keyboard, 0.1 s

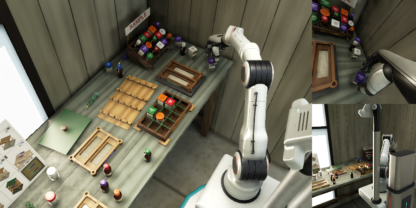R 315 1194 1283, 0 100 0, -24 0 97, 47, tips 21 32 177, 33 101 178, 9 101 178, -14 57 94, -30 56 85. Base. Camera 1288, -1 78 62, 100 1 0

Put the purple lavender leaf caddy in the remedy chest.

> f5
